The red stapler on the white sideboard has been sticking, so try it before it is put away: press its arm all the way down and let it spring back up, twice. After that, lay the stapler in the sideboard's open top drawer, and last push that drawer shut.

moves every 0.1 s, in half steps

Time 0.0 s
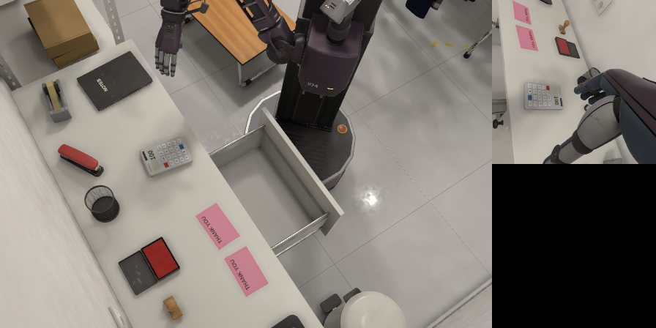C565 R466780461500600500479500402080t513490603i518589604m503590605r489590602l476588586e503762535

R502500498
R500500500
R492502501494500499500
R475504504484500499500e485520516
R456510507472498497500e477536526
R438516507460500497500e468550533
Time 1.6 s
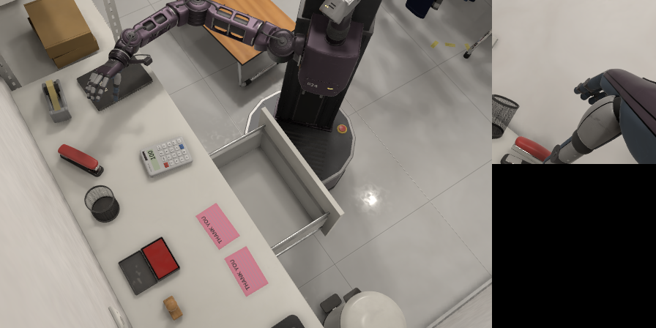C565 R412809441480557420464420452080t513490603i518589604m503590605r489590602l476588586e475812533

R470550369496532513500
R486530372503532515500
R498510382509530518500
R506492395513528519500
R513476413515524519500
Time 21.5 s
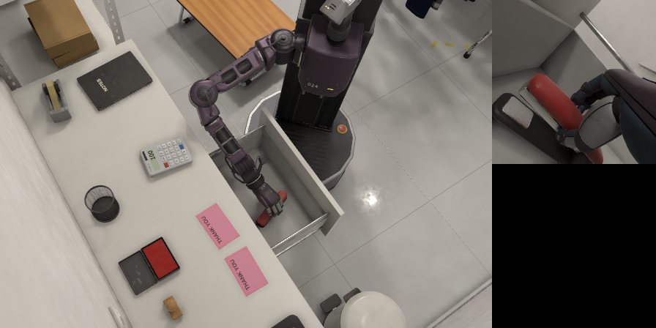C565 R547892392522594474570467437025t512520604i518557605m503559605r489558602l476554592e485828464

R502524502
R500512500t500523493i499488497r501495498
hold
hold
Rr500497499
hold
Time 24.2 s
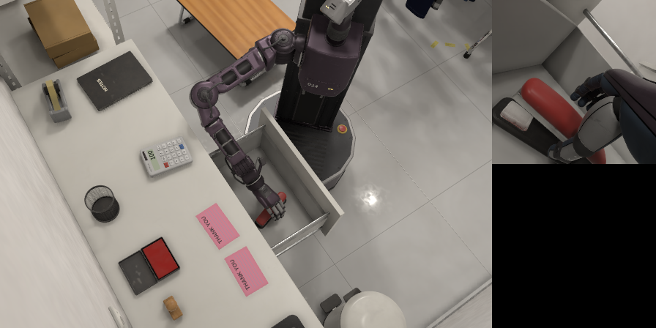C565 R547893391521594474570467437061t512502605i518576605m503576605r489576602l477577591e485829464

R502432502
R502406500502502500500
R504386499507504505500
R504382499514506511500e502416500
R506380499520508514500
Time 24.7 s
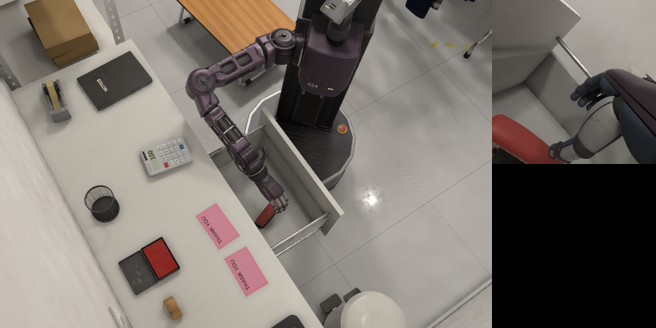C565 R547870391517596478570473434060t512503604i518576605m503576605r489576602l477577591e483814465

R510382504522510514500t500502500m500499500r500496500l500496501
R524388516525512517500t500508500i500497500m500498499
R539402531527512519500t500504500i500496500m500496500e535410486
R562432552527512521500t500510500i500495500m500497500
R580462567527512521500t500501500i500499500m500500501
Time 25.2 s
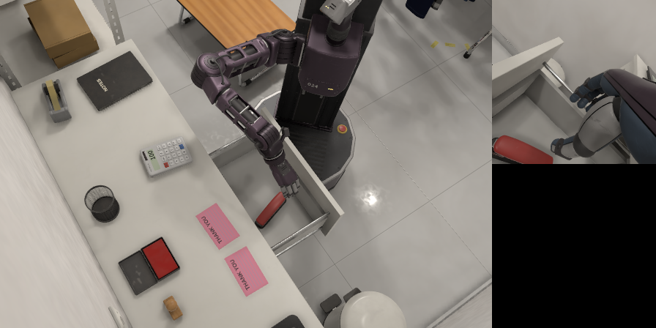C565 R551846396503600496566495425052t513508604i518573605m503573605r489573602l477573592e490793462

R588486576525512519500t500498500i500499500m500499500
R588494578524510516500t500496500
R589500581522508514500e570444472
R590502579522508514500e581446470
R586512574522508514500e585458468
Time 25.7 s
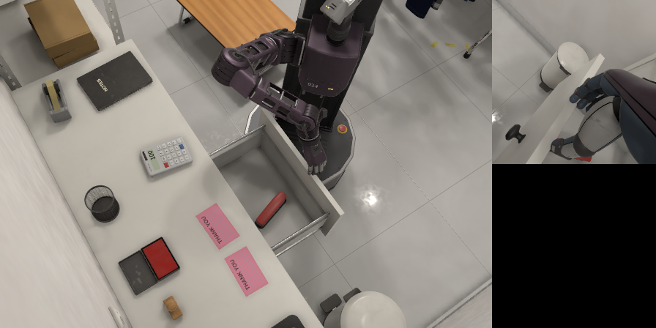C565 R574844418487598518557522421051t512507604i518571605m503572605r489573602l477573592e507778455

R576528566520508514500e581474466
R551556547515506509500e563498464
R526576525
R503578505504500501500
R487564492
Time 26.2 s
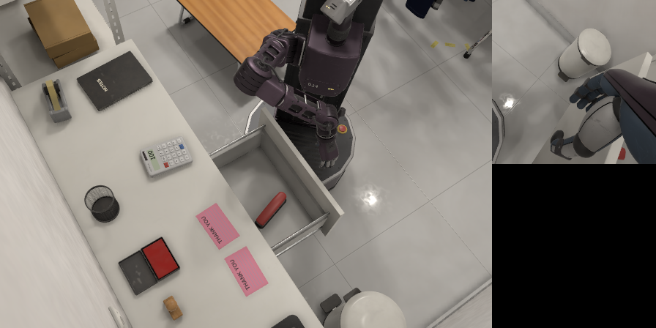C565 R585857428481594529552534421051t512507604i518571605m503572605r489573602l477573592e521778447

R473538481500502500500
R465516478
R475502483
R491500494
hold
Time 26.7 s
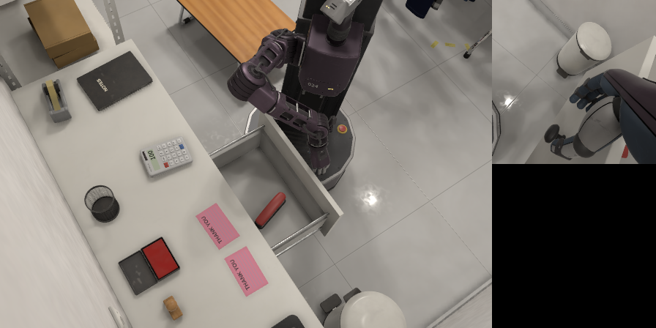C565 R579862424481594529551534421051t512507604i518571605m503572605r489573602l478574592e516783446

hold
R498500498498502500500l498500500
R486502487496510501500
R474504477491522503500l497501500
R463506469489532502500e490492510
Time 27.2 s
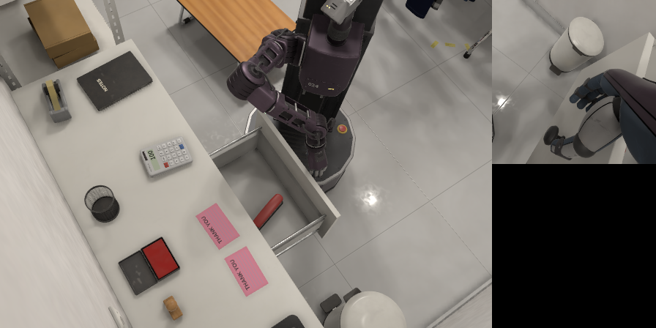C565 R576863422483595526544531416051t512507604i518571605m503572605r489573602l479574591e516782447

R461506467487536502500
R461506469487538502500l496499500
R461508469485540503500
R461508467485540503500
R460508464486540502500
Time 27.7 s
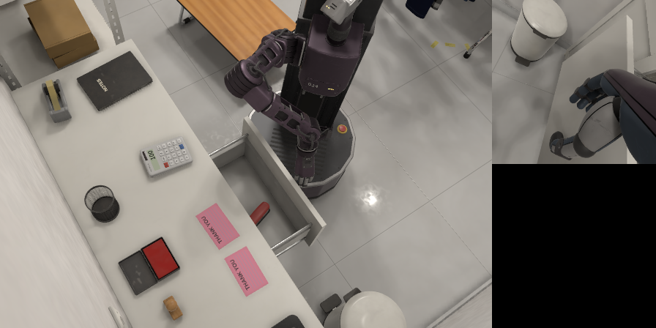C565 R567865413488597520515522403051t512507604i518571605m503572605r489573602l477574591e514782448

R460508462486540502500
R458508462485540503500e498504498
R458508462485540503500
R458506462485540503500
R458506460486540502500e493520493
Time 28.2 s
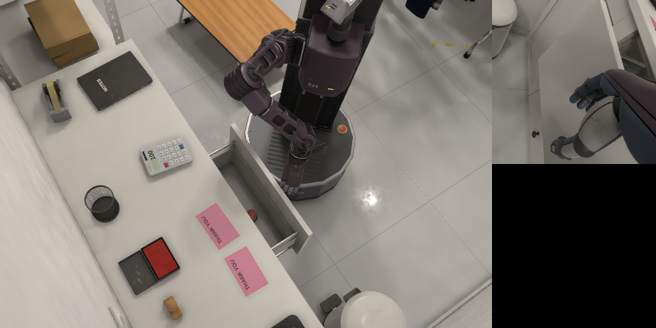C565 R558867404491599511482510402051t512507604i518571605m503572605r489572602l478573592e514784447

R458508460486540502500l496500500
R456508460485538503500
R456508460487538504500
R459508458487540504500l497501500
R458508460486540502500l501501500
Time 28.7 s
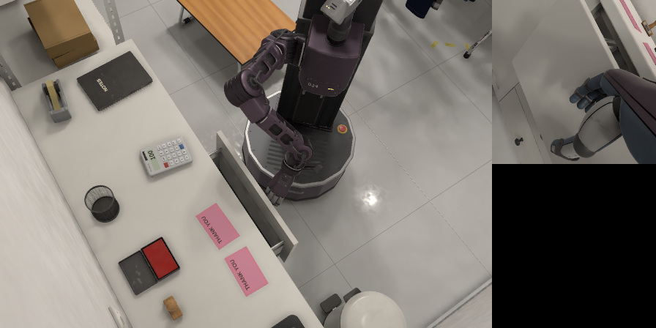C565 R548869393491600503452498412051t512507604i518571605m503572605r490571602l473573592e514788444

R456508460485540503500l503501500
R454506459485540503500
R455506457485540503500r498502500e515516486
R456506460486538502500e515520484
R458506462486538502500m499502500e515520484
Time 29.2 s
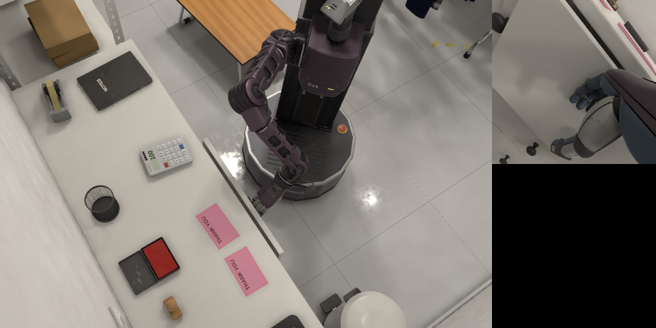C565 R538871383488599494427487433050t512507604i518571605m504570605r489573602l477574592e517793441

R462506465487534502500r501500500
R467504470489526502500m499503500
R470502476494516501500
R473500481m499503500
R474498485m499503500
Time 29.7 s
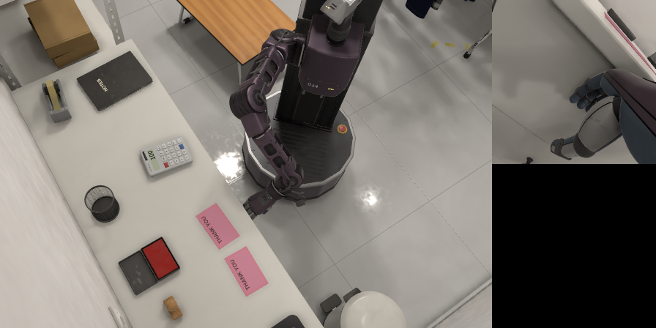C565 R530872376485599491418483446052t512507604i518571605m503572605r490573602l477574592e519797438

R485498491m500501500
Rm500502500
Rm501504499
R494500497m501505499
Rm501507499
R502500500
R513498508m501509500
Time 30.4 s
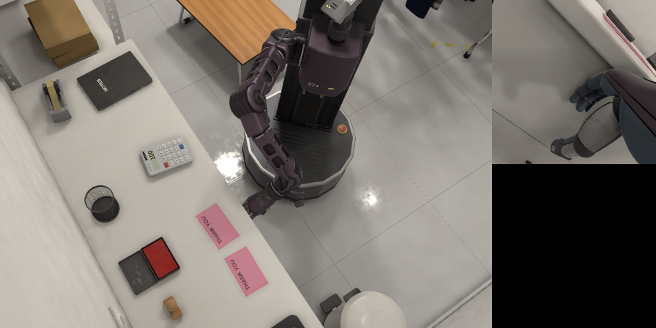C565 R529871376485598490418482446049t512507604i518571605m503567605r490573602l477574592e518798438

R531492518t500489500i500511500m501520499r500510500l500507498e516482499
R551484531t500482499i500515500m500524498r500517500l500512495e535460500
R564478540m500515500e541458499
R566472542i500509498m499504500l500507496e538462501
R555476536i500504499e536466502
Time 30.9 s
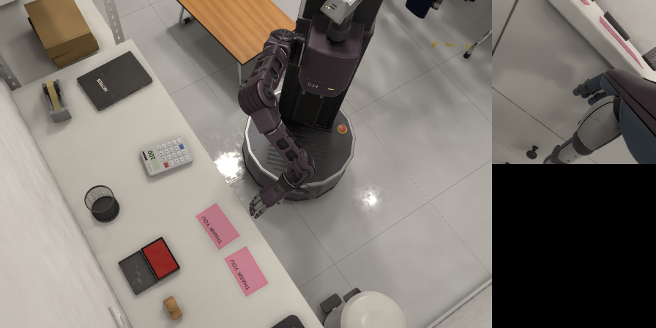C565 R540868383485598490418482446080t512490603i518587605m504592605r490589602l477583588e525790438

R542480528r500501500l499505497e534468504
R525488517m500499501l499504498e524480502
hold
hold
R502498500
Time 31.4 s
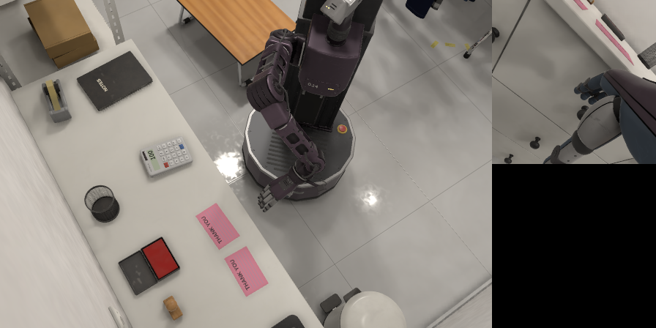C565 R546865387486598490418483446080t512489603i518589604m503590606r490590602l477588586e530786439

hold
hold
hold
hold
hold
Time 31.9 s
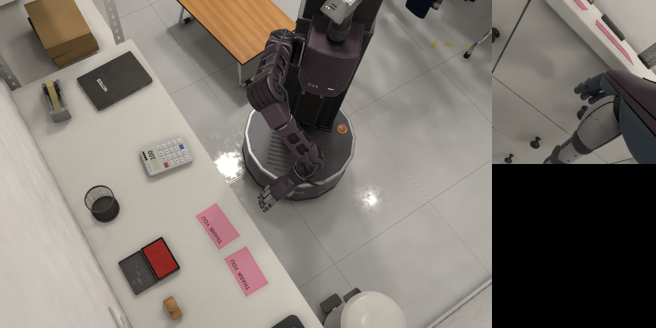C565 R546865387486599491418483446080t512489603i518589604m503590606r490590602l477588586e530786439

hold
hold
hold
hold
hold
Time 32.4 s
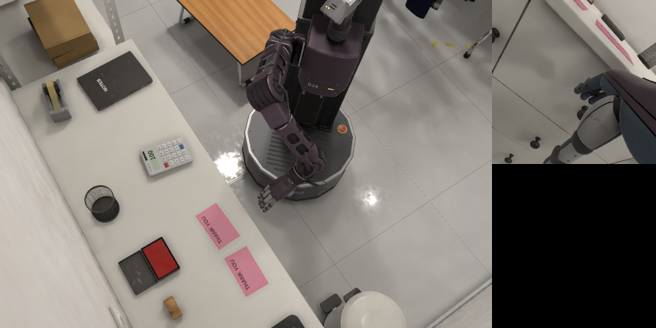C565 R546865387486599491418483446080t512489603i518589604m503590606r490590602l477588586e530786439

done
